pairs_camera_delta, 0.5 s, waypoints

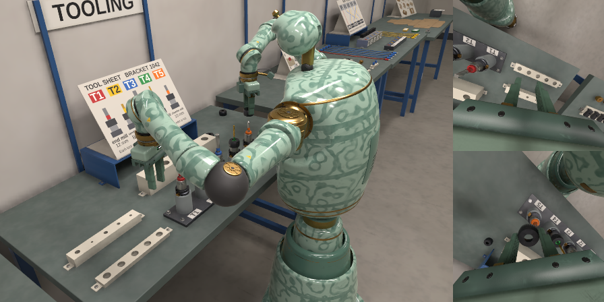R 88 -165 1439, 4 87 49, 30 46 -83, 40. L -188 80 984, 3 88 48, -42 45 -79, 30. Base. Camera 1602, -4 -88 -48

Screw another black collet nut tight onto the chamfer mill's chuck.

R: position x=+2 y=+15 z=-10 rotation rx=-0.7 ry=-4.6 rz=-2.7 grip=-10 | L: position x=+1 y=-1 z=+0 rotation rx=+0.2 ry=+0.0 rz=+0.1 | base forward=+0 left=+0 turn_left=+0.0
